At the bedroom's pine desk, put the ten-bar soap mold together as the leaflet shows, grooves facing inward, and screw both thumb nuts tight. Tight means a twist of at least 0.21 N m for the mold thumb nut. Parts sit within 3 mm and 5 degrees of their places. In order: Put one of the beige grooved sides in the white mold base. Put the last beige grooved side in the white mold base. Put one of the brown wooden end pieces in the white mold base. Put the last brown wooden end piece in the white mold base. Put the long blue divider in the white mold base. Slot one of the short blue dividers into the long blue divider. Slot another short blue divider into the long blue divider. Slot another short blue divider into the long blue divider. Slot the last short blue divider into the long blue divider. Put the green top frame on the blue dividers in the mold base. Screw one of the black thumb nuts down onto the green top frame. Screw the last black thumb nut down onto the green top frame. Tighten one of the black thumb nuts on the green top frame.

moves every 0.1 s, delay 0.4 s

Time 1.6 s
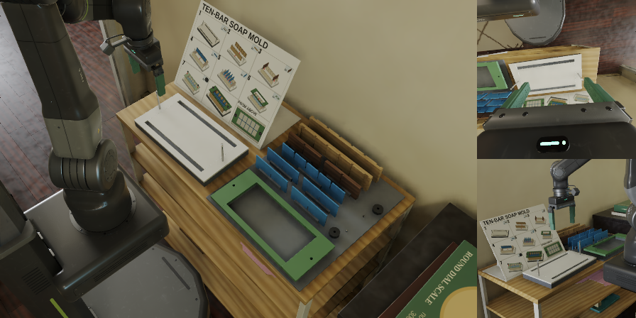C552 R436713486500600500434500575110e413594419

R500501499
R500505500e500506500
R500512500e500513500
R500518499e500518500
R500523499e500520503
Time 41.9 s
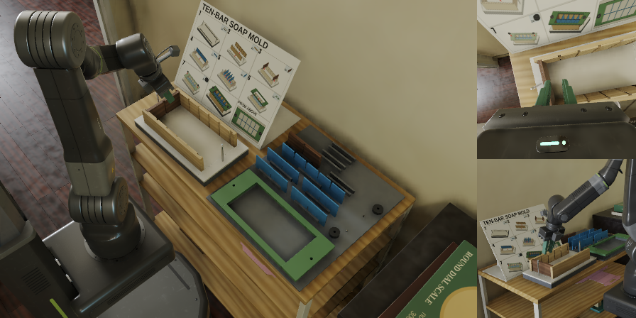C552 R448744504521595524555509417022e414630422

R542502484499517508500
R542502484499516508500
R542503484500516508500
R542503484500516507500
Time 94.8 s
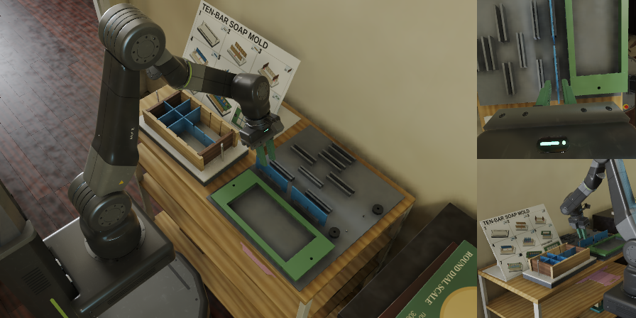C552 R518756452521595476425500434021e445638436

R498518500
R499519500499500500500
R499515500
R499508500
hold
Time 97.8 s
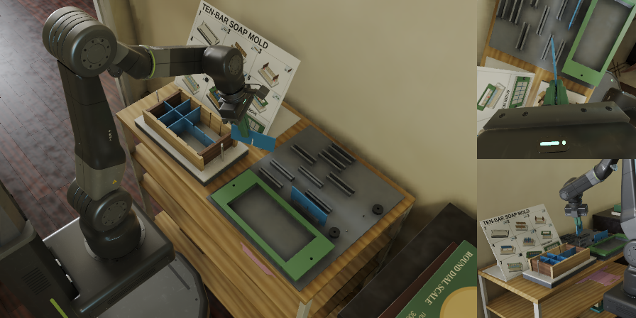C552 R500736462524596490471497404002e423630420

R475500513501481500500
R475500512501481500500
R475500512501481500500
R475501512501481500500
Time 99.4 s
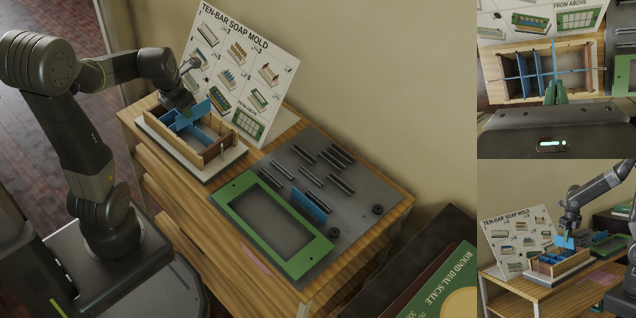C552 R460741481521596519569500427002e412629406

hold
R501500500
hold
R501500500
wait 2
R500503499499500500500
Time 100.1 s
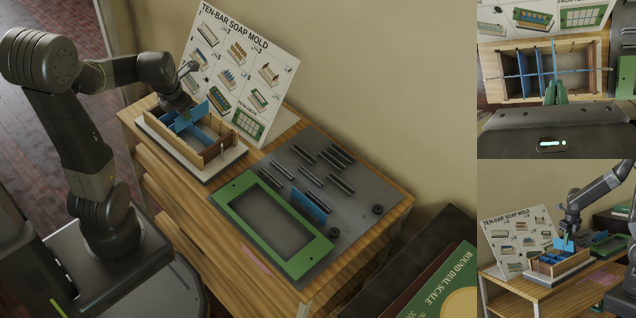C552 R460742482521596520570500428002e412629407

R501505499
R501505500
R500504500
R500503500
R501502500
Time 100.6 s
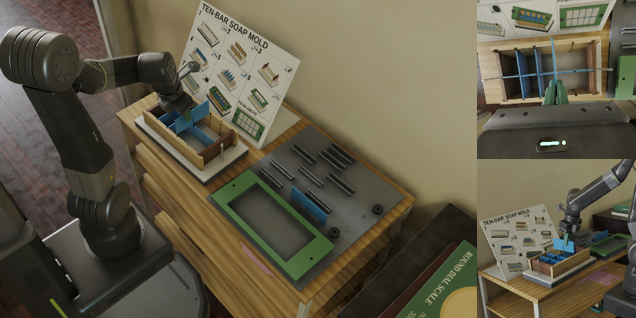C552 R460743481521596519570499428002e412629408

R501502501
R501502501
R500502500501500500500
R500502499502500499500
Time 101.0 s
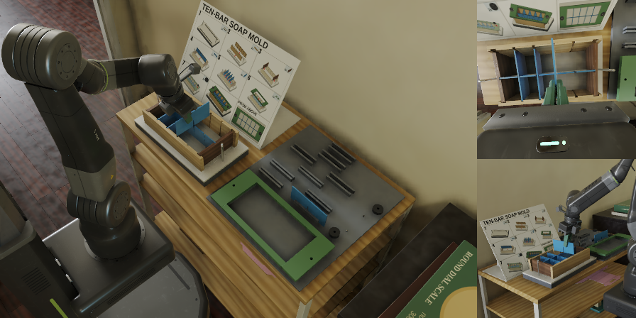C552 R460745482521596519570499428002e413629410

R499502499502500498500
R498503499502500498500
hold
hold
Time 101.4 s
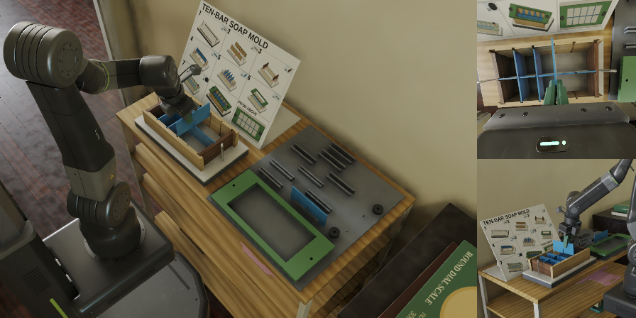C552 R461746482521596520570500428002e413629411

hold
R501506500
R500512500
R500515499
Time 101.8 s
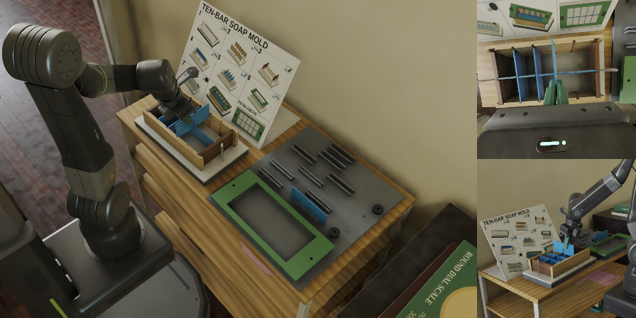C552 R460747481523595522570500428002e413629410

R500515499
R500516500
R499515499
R499513499
R499511499
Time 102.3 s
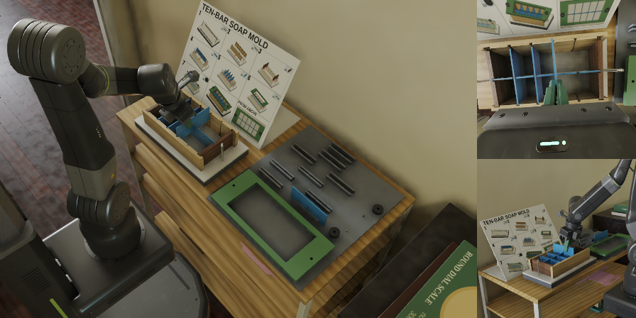C552 R460752481523595522570500428002e415629416

R500507499
hold
R500502500500500500500
hold
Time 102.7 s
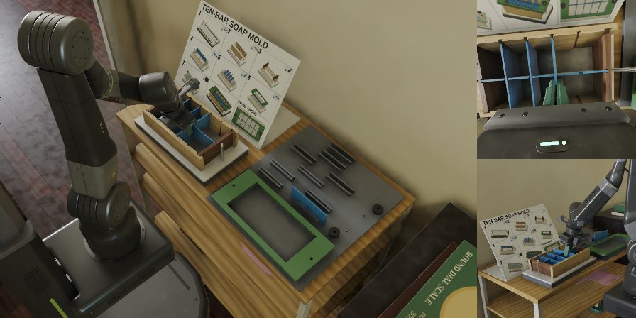C552 R460758481523595522570500428002e417630422

hold
hold
hold
R500502500500500500516
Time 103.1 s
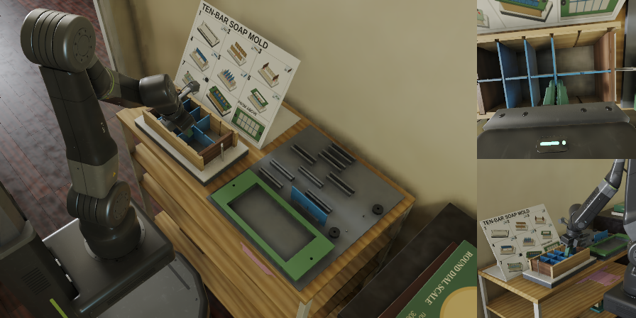C552 R460759481523595522570500428002e417630422

hold
hold
hold
hold
hold
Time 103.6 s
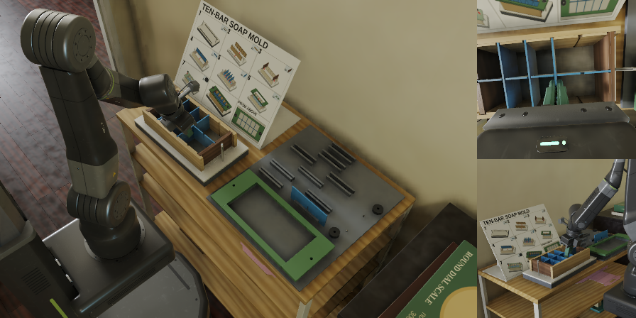C552 R460759481523595522570500428002e417630422

R501488499
R503476498500502500500
R508470494500506501500
R513470490499510502500
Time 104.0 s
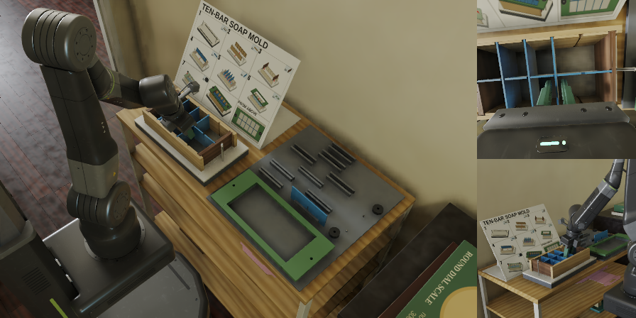C552 R460760481523595522570500428018e417630423

R518477487499513502500
R522486485499514501503
R527493482499516501500
R530496480500518500500
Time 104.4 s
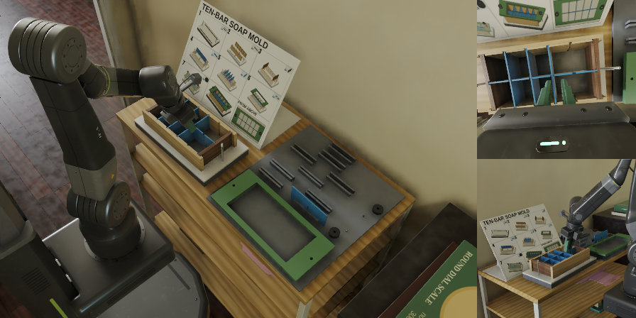C552 R463748479523595520564500423018e413629411

R532499478499519499500
R533500477499519499500
R534501477499518499500
R534502477499518499500
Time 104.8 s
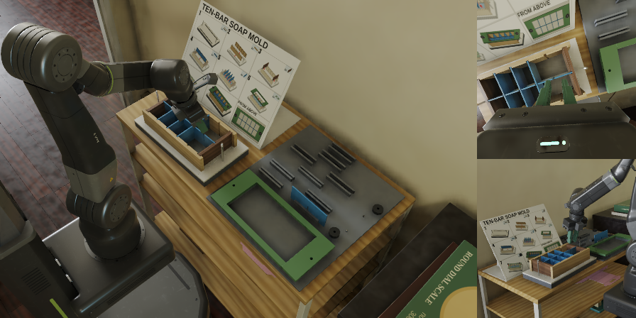C552 R474744471526596514543501410021e413629409

R533503477499519499500
R534503477499519499500
R534504477499518499500
R534504477500518498500
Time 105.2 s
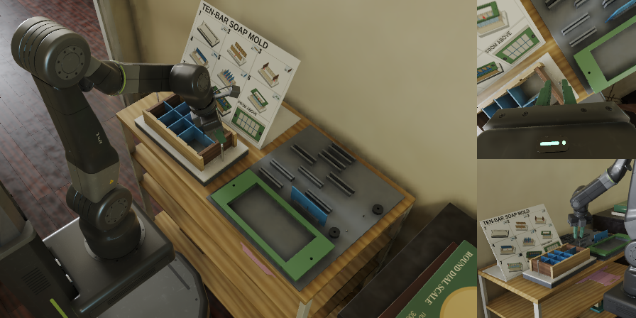C552 R489744461529596505516500401021e417629414

R533504476499519498500
R533504476499519498500
R534504477499519499500
R534504477499518499500
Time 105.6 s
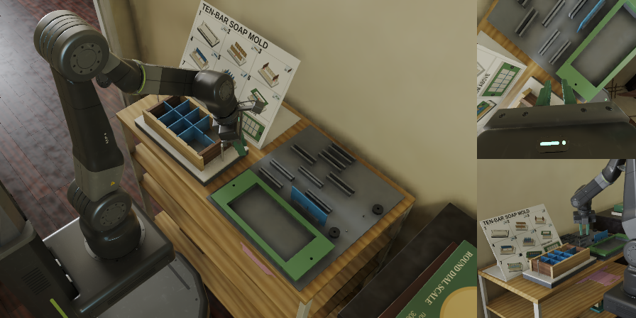C552 R504745451530595496488500401021e425630419

R533504477499518498500
R532504477499519498500
R532505477499518499500
R532507477499518499500
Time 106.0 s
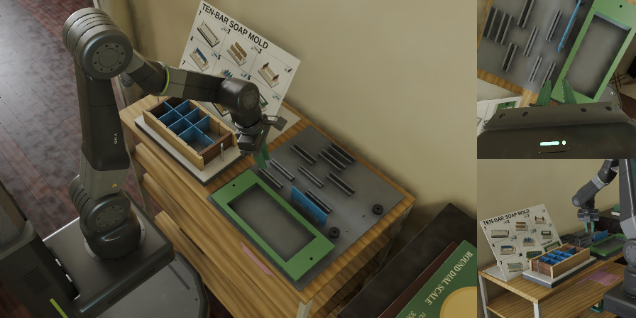C552 R519747441528595487461499408021e436633423

R529509479499517499500
R524510483500514499500
R516512488500509499500
R509514493500505499500
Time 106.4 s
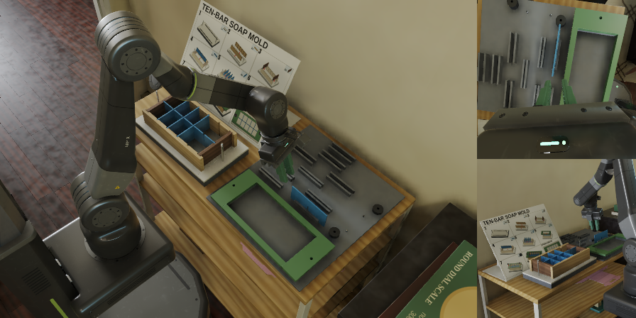C552 R533750431525595478437499423021e449637426

R503509497499502499500
R500502499499501499500
hold
hold
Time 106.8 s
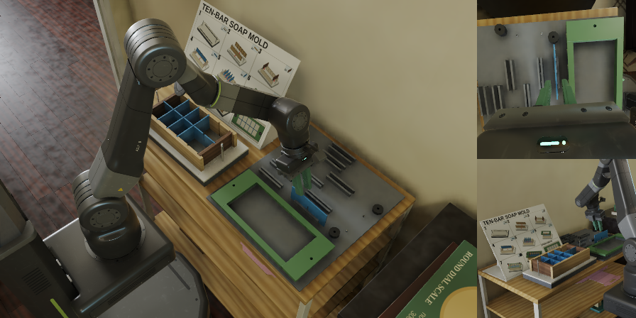C552 R541756425522594475425499433021e459642427

hold
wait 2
R498499499
hold
R499499500
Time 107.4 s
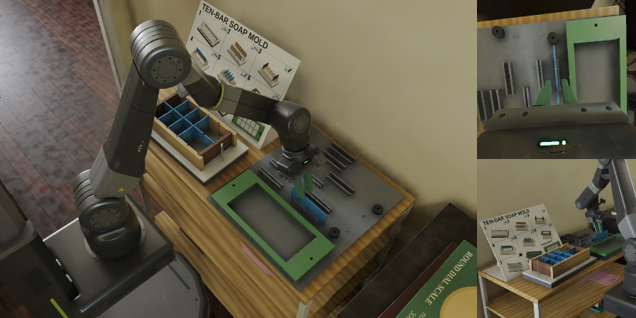C552 R542756425522594474425499434021e460642427

hold
R499499500
R499504500
R499514500501500500500
R499519501
R500517500
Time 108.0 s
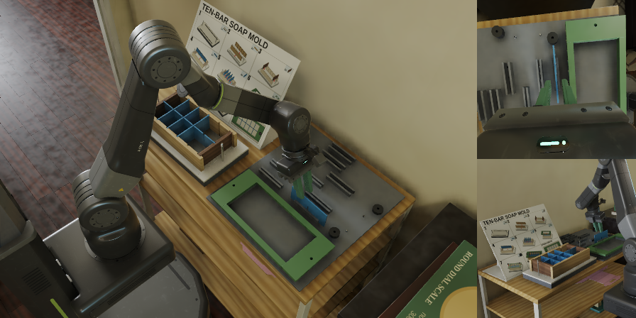C552 R541756425522594474425499434021e459642427

R499511500
hold
hold
R499499500
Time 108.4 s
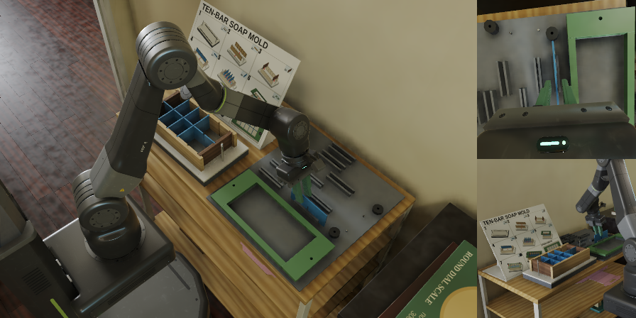C552 R541763425522594475425500434021e463644429

R499499500500500500479
hold
hold
hold
hold
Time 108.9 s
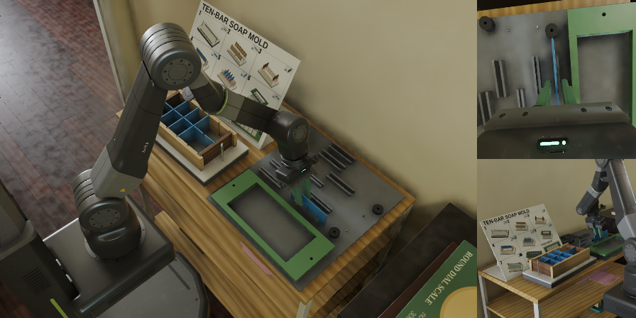C552 R541764425522594475425500434021e464645429

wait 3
R499488500
R499477500
R495474503500497500500
R489477507500493500500
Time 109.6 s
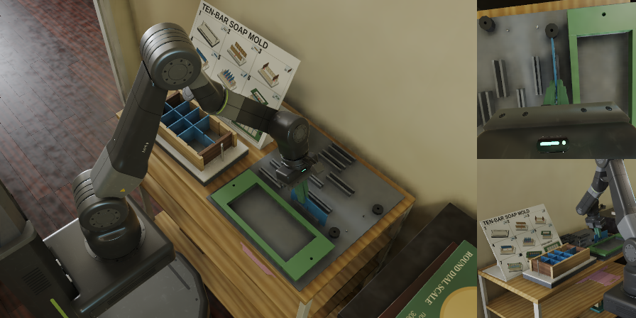C552 R541764425522594475425500434002e464645429

R481479512500489501500
R476481516501485501500
R472484518501482501500
R470486519501481502500
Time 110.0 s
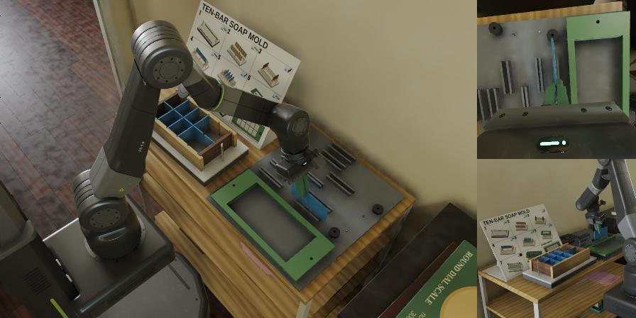C552 R540756426523594475427500432002e457641427

R470487519500481502500
R470487519500481502500
R470488519501481502500
R470488519501481502500
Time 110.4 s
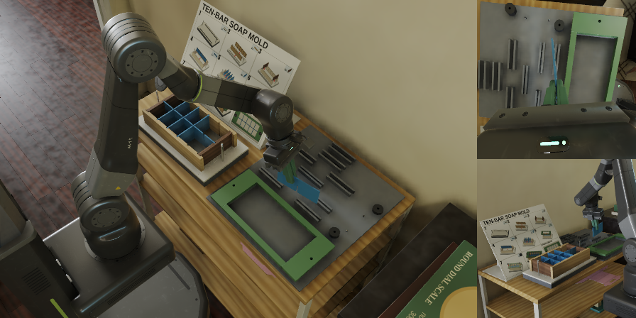C552 R529748433526595482445499416002e443635424

R469488520501481502500
R469488520501482502500
R470489519501482502500
R470489520501481502500
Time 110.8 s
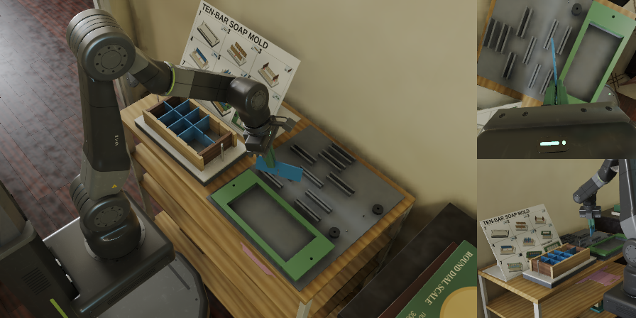C552 R518743441528595489469499405002e433632421

R469489520501481501500
R469490519501481501500
R469491519500481502500
R470492520500481502500
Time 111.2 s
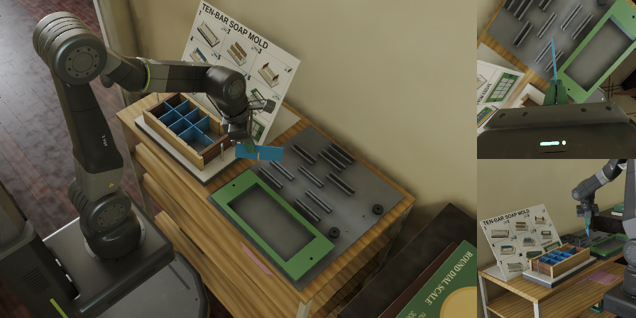C552 R503738450527596499500499400002e419629414

R470494520501481501500
R470496519501481500500
R470501519501481500500
R471506519501482500500
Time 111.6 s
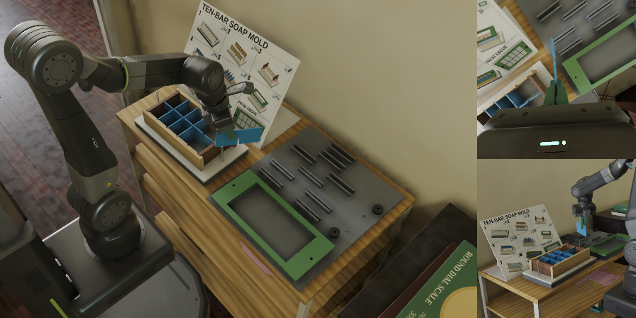C552 R491734458525597506526499403002e413629408

R475512517502484499500
R479517515502486498500
R486519510501491499500
R493518505500496500500
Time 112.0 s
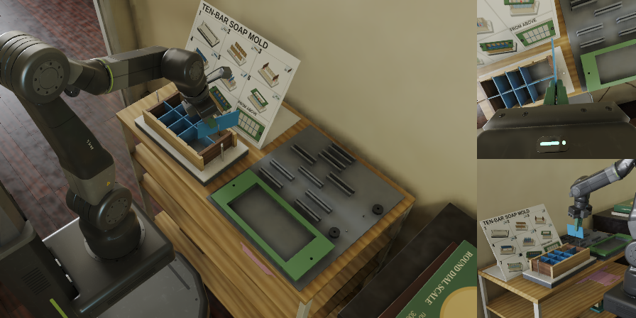C552 R476733467522596515556500417002e408629401

R498511501
hold
R500500500501500500500
R500499500
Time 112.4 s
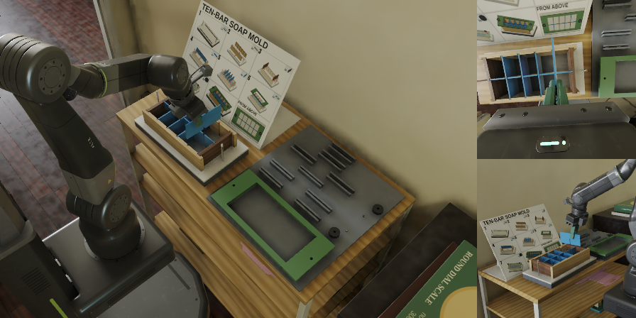C552 R468740473521596520569500428002e410629404

hold
hold
hold
R501501500
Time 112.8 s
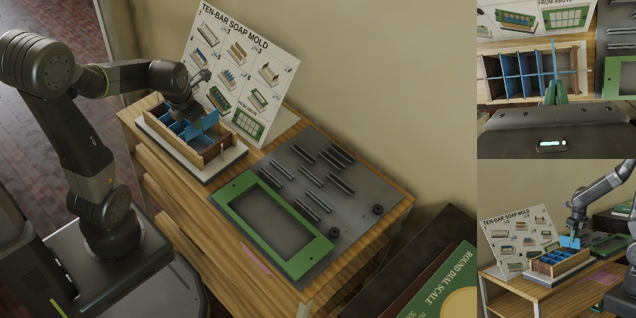C552 R468742473521596521570500428002e410629404

hold
R501500500
hold
hold
R500502500
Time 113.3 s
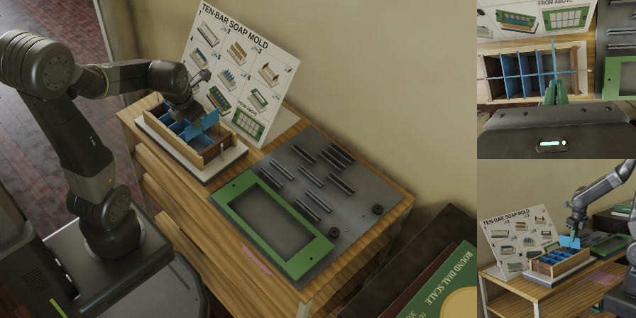C552 R468742473521596521570500428002e411629404

R500505500
R500505499
R500504499
R501503500
R501502501
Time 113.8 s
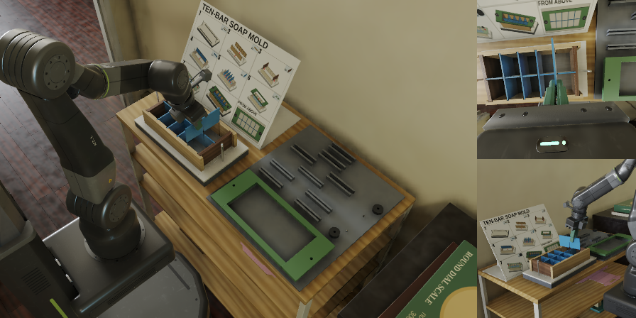C552 R468743473521596521570500428002e411629405

R501501501
R501501501
R500502501500500499500
R500503500501500498500
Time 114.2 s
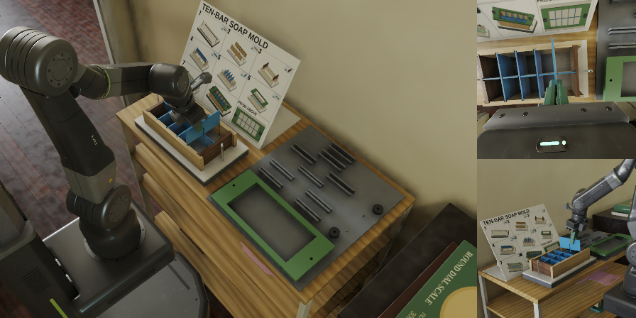C552 R468745473521596521570500428002e412629407

R499503499502500498500
R498503498502499498500
hold
hold
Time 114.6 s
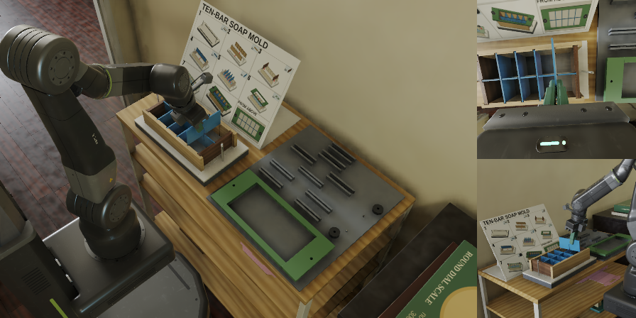C552 R468746473522595521570500428002e412629407

hold
R500506500
R500513500
R500516500
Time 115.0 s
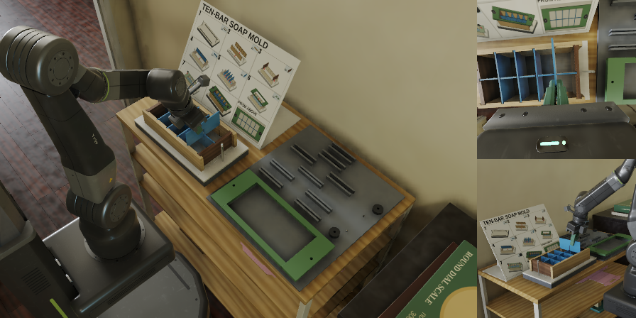C552 R468747473524594523570500429002e412629407

R500515500
R499515499
R499515500501500499500
R499514500
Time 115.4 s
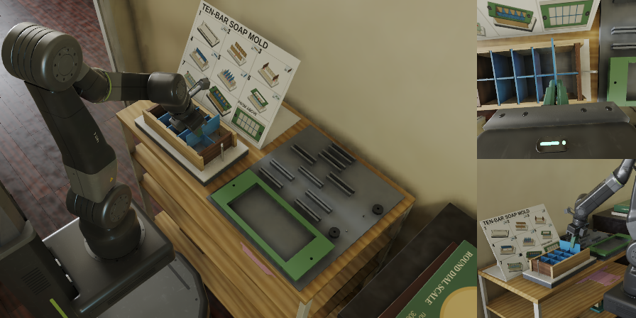C552 R468751473523595523570500429002e414629411

R500511500
R500506499
hold
hold
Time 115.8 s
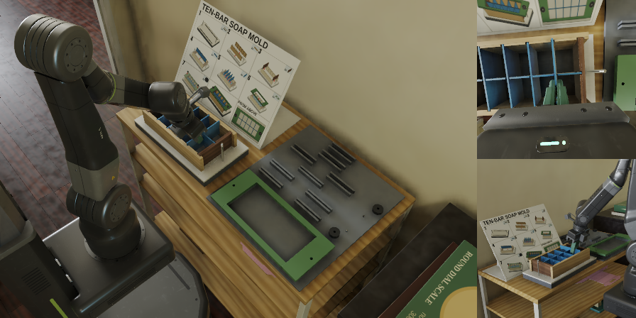C552 R468758473524594523570500429002e417630417

R500502500500500500516
hold
hold
hold
hold
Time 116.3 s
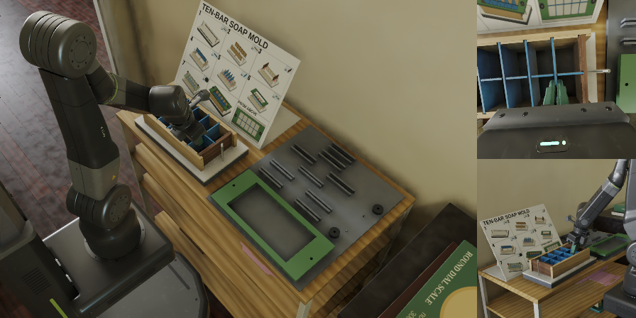C552 R468759473524594524570500429002e417630419

hold
R500487500
R501475499500501500500
R505467495500504501500
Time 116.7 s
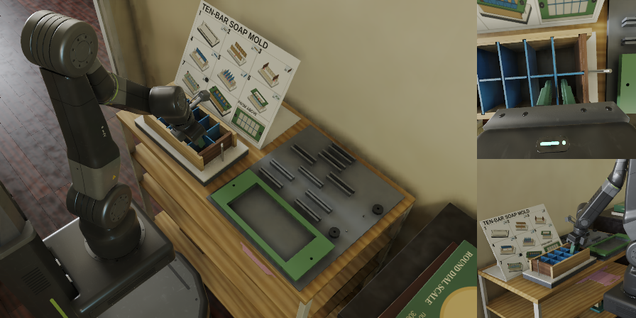C552 R468760473524594524570500429018e418630419

R510465491499508502500
R515470487499512503500
R520478485499515503516
R523487483499517503500
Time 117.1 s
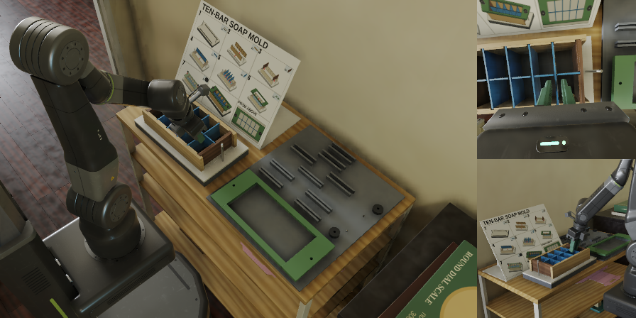C552 R469750472524594523568500427018e413629410

R524494481499518502500
R525498480499519501500
R526501480499519501500
R526503479499518501500
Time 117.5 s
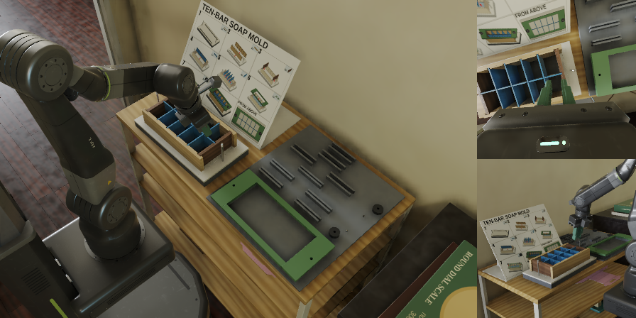C552 R477740466524596517551502414026e410629404

R526505479499518500500
R525506479499519499500
R525506480499519499500
R525507480499518499500
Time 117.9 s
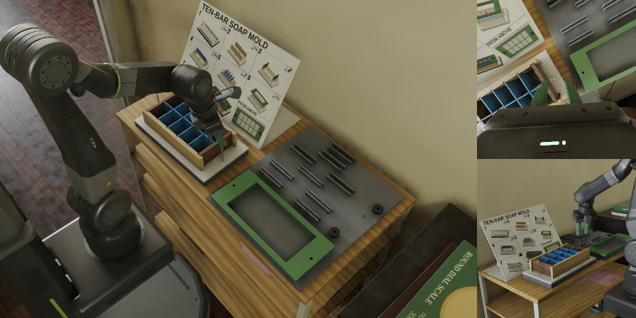C552 R488740457525596509525503403034e413629408

R525508480499518499500
R525508479499519499500
R525508479499519499500
R525508480499519499500
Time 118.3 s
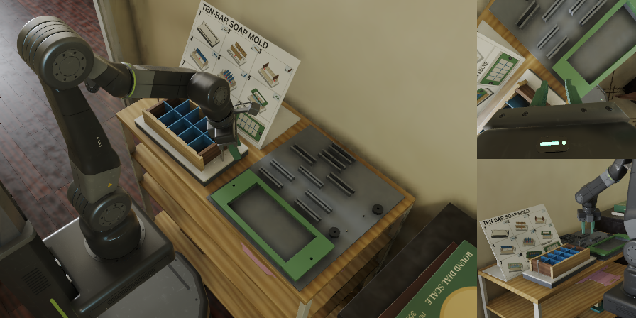C552 R499743448527596501497502400034e419629414

R525508480499518499500
R524508480499518499500
R524509479499519499500
R524510479499518499500
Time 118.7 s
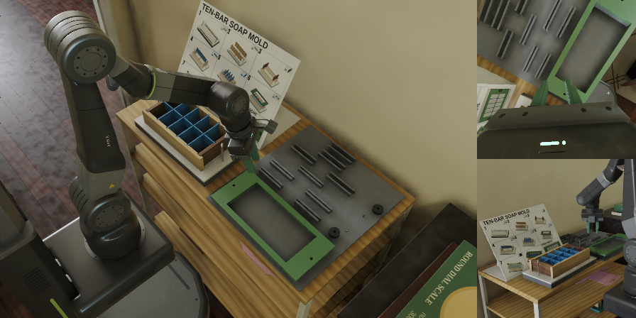C552 R511747439527596492468501405034e429631419

R524510480499518499500
R521511482499517500500
R518513485499514500500
R513516489500510499500
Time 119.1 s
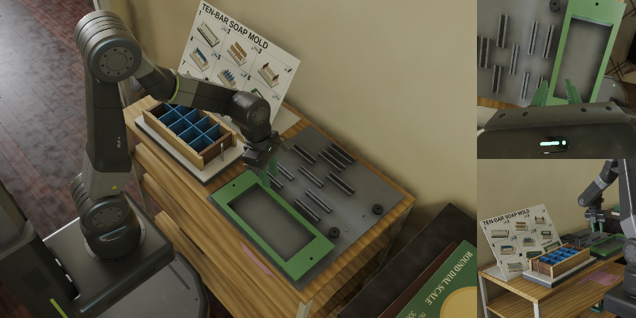C552 R522751430524596484443500418034e441634422

R507517493500506499500
R502510497
R500503499
hold
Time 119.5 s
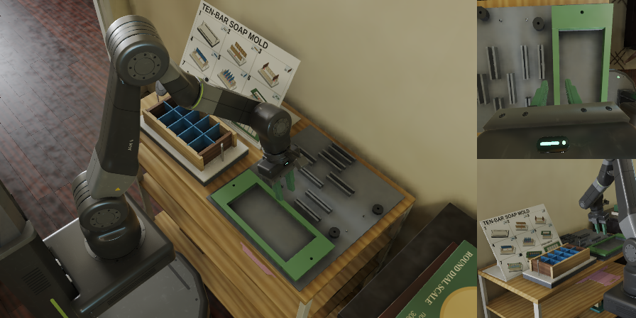C552 R530757423520596478427500432034e452638424

R499499500
hold
hold
R499499500500501500500
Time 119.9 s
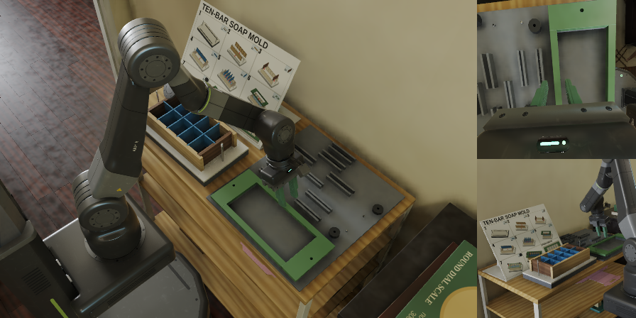C552 R531760422520595478425500433034e455639425

R498498500
hold
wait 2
R499510499
R499519499
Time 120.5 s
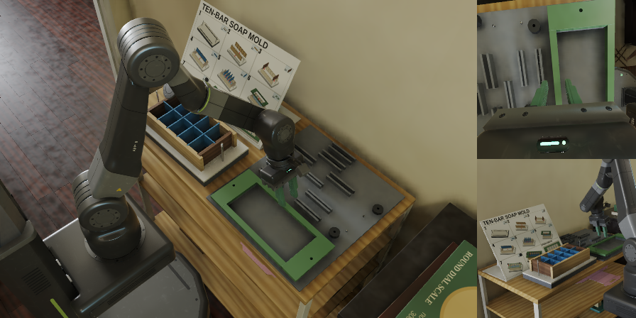C552 R530760422519595477425500434034e454639425

R499519499
R499515500
R499508500
hold
